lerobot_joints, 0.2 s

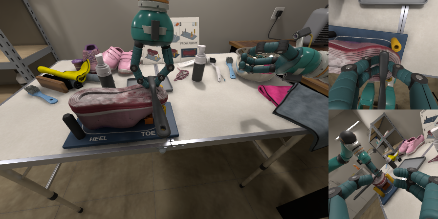R joints 26 58 -22 82 -19 57 -159, 501 -247 183, 38 93 4, 72 -27 -64, 37, tips 0 -28 130, 12 26 131, -12 26 131. L joints 92 23 -69 73 -100 96 -18, 490 -6 130, -10 10 -99, 7 -99 -11, 10, tips 0 15 145, 12 -12 146, -12 -12 146. Torso joints 446. Base. Head -6 41. Camera 188 -9 294, 75 -8 -66, -10 -99 0
{"right_j1.pos": 26.2, "right_j2.pos": 58.3, "right_j3.pos": -21.7, "right_j4.pos": 82.1, "right_j5.pos": -18.9, "right_j6.pos": 57.4, "right_j7.pos": -159.0, "right_grip.pos": 29, "right_thumb_x.pos": 0.0, "right_thumb_y.pos": -27.7, "right_thumb_z.pos": 129.7, "right_index_x.pos": 11.5, "right_index_y.pos": 25.9, "right_index_z.pos": 130.5, "right_middle_x.pos": -11.5, "right_middle_y.pos": 26.2, "right_middle_z.pos": 130.7, "left_j1.pos": 91.9, "left_j2.pos": 22.8, "left_j3.pos": -69.4, "left_j4.pos": 72.5, "left_j5.pos": -100.4, "left_j6.pos": 95.6, "left_j7.pos": -17.9, "left_grip.pos": 8, "left_thumb_x.pos": 0.0, "left_thumb_y.pos": 14.8, "left_thumb_z.pos": 144.8, "left_index_x.pos": 11.5, "left_index_y.pos": -12.3, "left_index_z.pos": 145.6, "left_middle_x.pos": -11.5, "left_middle_y.pos": -12.2, "left_middle_z.pos": 145.6, "t1.pos": 446.2, "forward.pos": 0.0, "left.pos": 0.0, "turn_left.pos": 0.0, "pan.pos": -6.0, "tilt.pos": 41.3}

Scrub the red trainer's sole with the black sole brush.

{"right_j1.pos": 26.1, "right_j2.pos": 58.3, "right_j3.pos": -21.7, "right_j4.pos": 82.3, "right_j5.pos": -18.8, "right_j6.pos": 57.3, "right_j7.pos": -159.0, "right_grip.pos": 29, "right_thumb_x.pos": 0.0, "right_thumb_y.pos": -27.9, "right_thumb_z.pos": 129.4, "right_index_x.pos": 11.5, "right_index_y.pos": 26.0, "right_index_z.pos": 130.4, "right_middle_x.pos": -11.5, "right_middle_y.pos": 26.3, "right_middle_z.pos": 130.6, "left_j1.pos": 91.6, "left_j2.pos": 22.6, "left_j3.pos": -69.6, "left_j4.pos": 74.1, "left_j5.pos": -100.5, "left_j6.pos": 95.6, "left_j7.pos": -16.3, "left_grip.pos": 0, "left_thumb_x.pos": 0.0, "left_thumb_y.pos": -5.6, "left_thumb_z.pos": 135.5, "left_index_x.pos": 11.5, "left_index_y.pos": 3.8, "left_index_z.pos": 138.9, "left_middle_x.pos": -11.5, "left_middle_y.pos": 6.2, "left_middle_z.pos": 137.0, "t1.pos": 446.0, "forward.pos": 0.0, "left.pos": 0.0, "turn_left.pos": 0.0, "pan.pos": -6.0, "tilt.pos": 41.3}
